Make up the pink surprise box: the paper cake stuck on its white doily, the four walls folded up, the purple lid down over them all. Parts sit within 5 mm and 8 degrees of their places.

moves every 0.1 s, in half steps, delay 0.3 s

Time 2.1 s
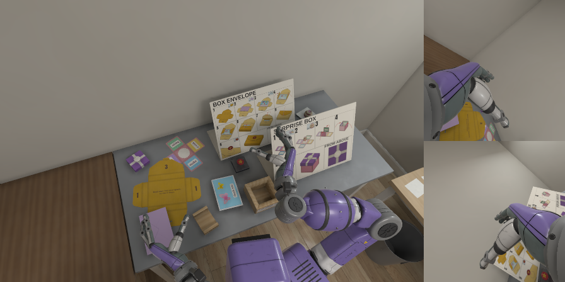C556 R549665365438500579579495562096t515488623i521606624m504606625r487607622e629689309 L472681308500504600600500500096t515512623i521394624m504394625r487393622e447678209

hold
R500496500 L500496500
R502486498e502480486 L500486498e516480486
R502474496e505462476 L502474496e525462477
R503460494e503448472 L503462494e527450475
R500454498500500500500e501444474 L502454498500500500500e525448479
R500446500e499442474 L500446500e525448479
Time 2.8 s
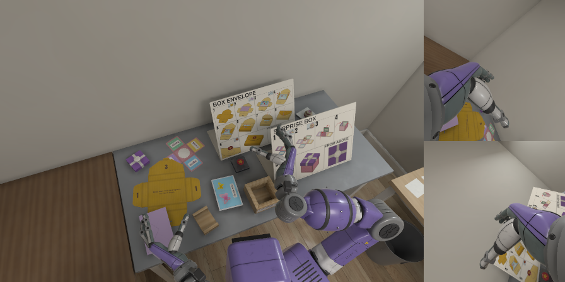C556 R550662365438500579579495562096t515488623i521606624m504606625r487607622e630685306 L472678308500503600600500500096t515512623i521394624m504394625r487393622e450674207

R500452500e501446478 L500450500e520452484
R500458498e500452484 L500458498e516454488
R500460500e500452486 L500460500e513454492
R500458500e500452486 L500458500e513454492
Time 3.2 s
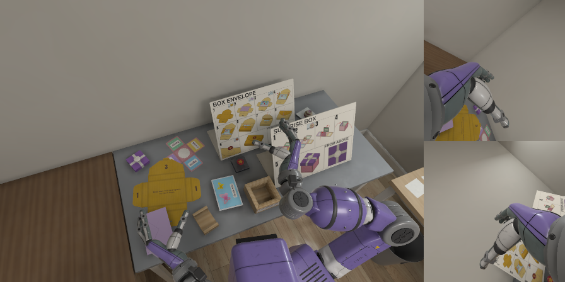C556 R550652365438500579579495562096t515488623i521606624m504606625r487607622e630673301 L473667308500503600600500500096t515512623i521394624m504394625r487393622e455664202

R500460500e499452488 L500460500e511454493
R500458500e498450486 L500458500e513454492
R500460502e499454488 L500460502e513456493
R500458500e499454490 L500458500e511456493
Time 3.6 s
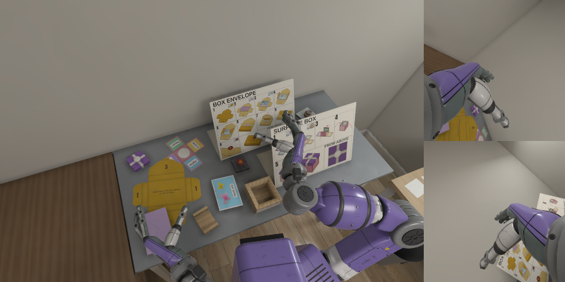C556 R550644365438500579579495562096t515488623i521606624m504606625r487607622e630665299 L473659308500503600600500500096t515512623i521394624m504394625r487393622e457656201

R500456500e497452488 L498458500e511456493
R500460500e497452488 L498458500e511456493
R500458500e497452488 L500456500e513454493
R500458502e497452488 L500458502e513454493
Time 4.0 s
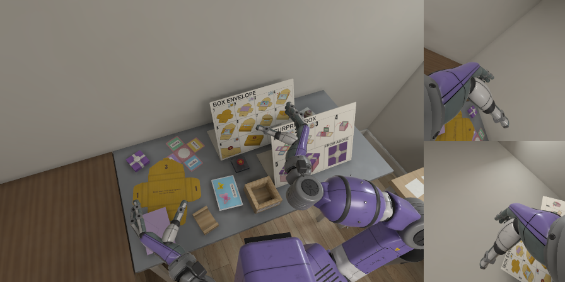C556 R550635365438500579579495562096t515488623i521606624m504606625r487607622e629655296 L473651308500503600600500500096t515512623i521394624m504394625r487393622e459647199

R500458502e497452488 L500460502e513456495
R498464502e497454490 L498466502e511456495
R498474502e499456492 L498474502e510456497
R498486504e499468494 L500484502e508468499
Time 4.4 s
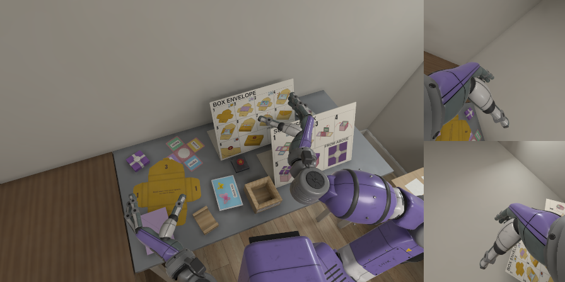C556 R550625365438500579579495562096t515488623i521606624m504606625r487607622e629644293 L473641308500503600600500500096t515512623i521394624m504394625r487393622e462637198

Re498488496 L500498502e504488500
hold
hold
R500498498
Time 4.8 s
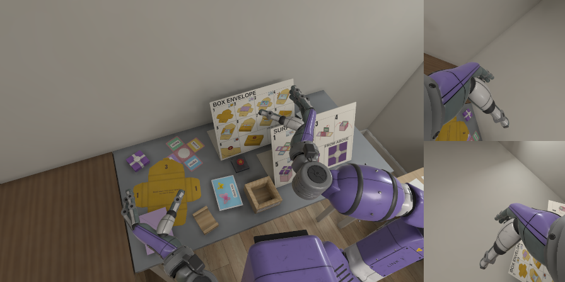C556 R549621366438500579579495562096t515488623i521606624m504606625r487607622e628636292 L472637308500503600600500500096t515512623i521394624m504394625r487393622e464628197

hold
Rm500499500 L500498500
Ri498500500m500488501r500494501
Ri496500500m500457488r500467498
Ri495500500m501443464r502439474
Rm502458455r502446453
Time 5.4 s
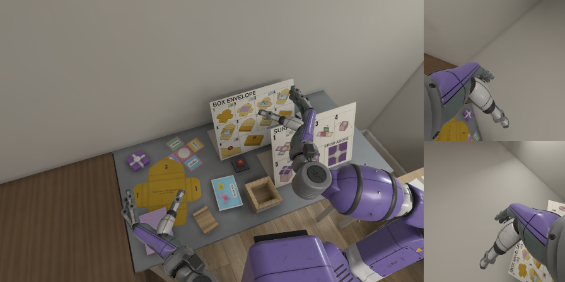C556 R549621365438500579579495562096t515488623i521606624m504606625r487607622e628635291 L472637308500503600600500500096t515512623i521394624m504394625r487393622e464628197

Ri498500500m502482467r504473451
Rm501496486r501493474
Rm500498493
Rr500500496
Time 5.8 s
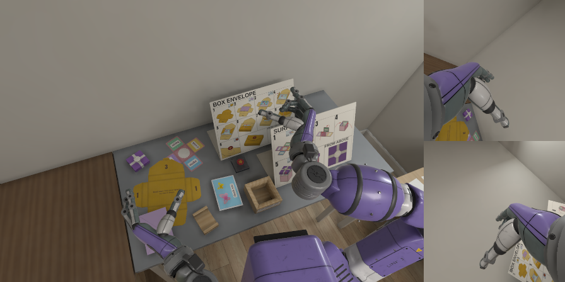C556 R549621365438500579579495562074t515488623i516604624m505548592r489546596e628635291 L472637308500503600600500500096t515512623i521394624m504394625r487393622e464628197

Rm500500497r500501496
R504502500498500500500
R510506503494500499500
R513510506492498501500
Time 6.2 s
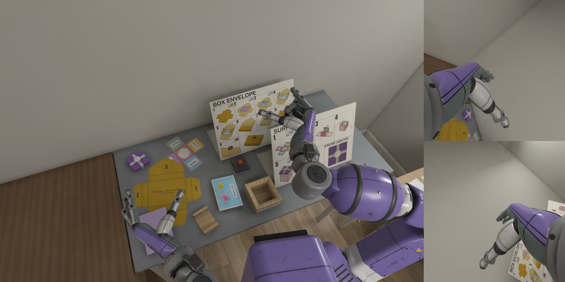C556 R549621365438500579579495562072t515488623i515605624m506543575r490539569e628635291 L472637308500503600600500500096t515512623i521394624m504394625r487393622e464628197

R519514508488498501500e515512496
R523518511484496502500e519514492
R527522509482494502500e525520495
R529528510477492503500e529526497
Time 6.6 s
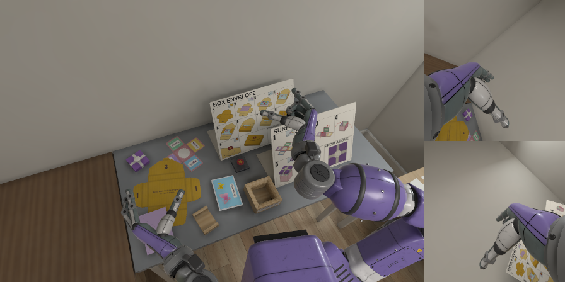C556 R551622366438503578578497562072t515488623i515606624m506544574r490540566e630637292 L472637308500503600600500500096t515512623i521394624m504394625r487393622e464628197

R529532510475488505500e531530498
R526534505473484507500e532534498
R520536500473478509500e534540500
R516536498473472511500e536548502
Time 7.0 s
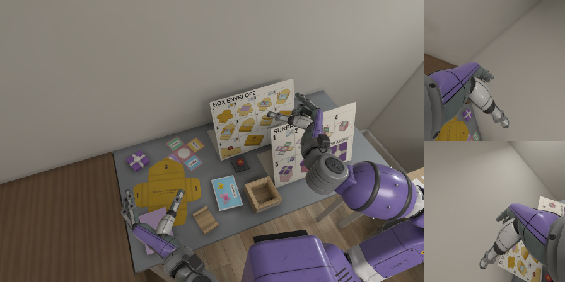C556 R556628368434512575576508565072t515488623i515606624m506544574r490540566e635641290 L472637308500503600600500500096t515512623i521394624m504394625r487393622e464628197

R509530493474468515500e534550504
R502526486476462519500e533556508
R494516479481456524500e531560514
R489506473484450528500e528566519
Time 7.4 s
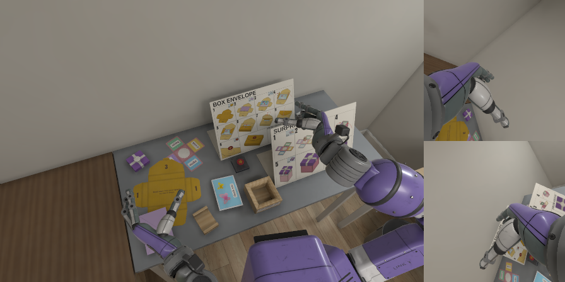C556 R560635368423521560563526573072t515488623i515606624m506544574r490540566e642650290 L472637308500503600600500500096t515512623i521394624m504394625r487393622e464628197

R486492468490446533500e523568525
R482478464495444540500e517568530
R484462462498444546500e510570537
R489448460504444551500e501568544
